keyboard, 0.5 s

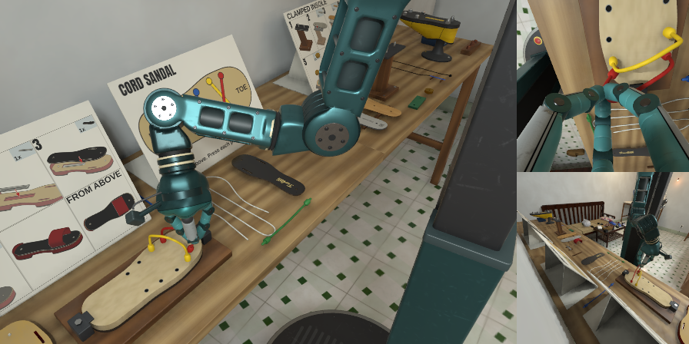R -128 553 514, 4 100 7, -21 -6 98, 0, tips 0 -5 153, 7 4 155, -8 5 154. Base. Camera 669, -1 62 79, 100 1 0

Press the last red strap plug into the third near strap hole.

> a23 r2 s14 i2 e13 l18 z6
